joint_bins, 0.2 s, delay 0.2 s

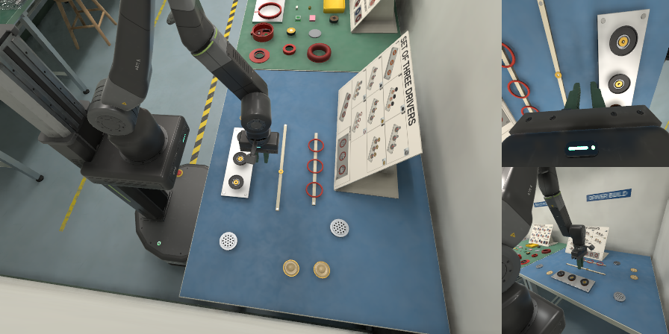R joints -8 42 108 0 29 98, 454 -10 63, 0 0 -100, -100 0 0, 19. Torso joints 493. Base. Camera 551 -449 840, -14 46 -88, 99 13 -9

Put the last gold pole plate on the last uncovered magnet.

130 137 119 128 128 126 44 128 128 128 128
